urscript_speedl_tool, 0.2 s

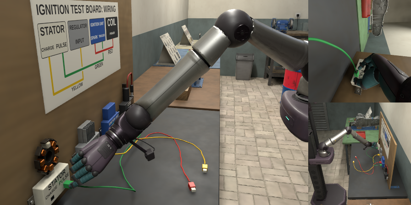R -208 436 640, -75 66 9, -16 -4 -99, 16, tips 15 25 125, 15 68 125, 7 44 73, -10 40 65, -21 39 58. Base. Camera 515, 0 32 95, 100 0 0

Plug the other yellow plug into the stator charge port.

speedl(in_tool([0.094, -0.085, -0.166, -0.45, 0.02, -0.45]), a=5)
rq_move(212)
set_thumb([0.000, 0.000, 0.000])
set_index([0.000, 0.000, 0.000])
set_middle([0.000, -0.001, 0.007])
set_ring([0.000, 0.000, 0.000])
set_little([-0.003, 0.001, 0.006])
set_base([0.000, 0.000, 0.00])
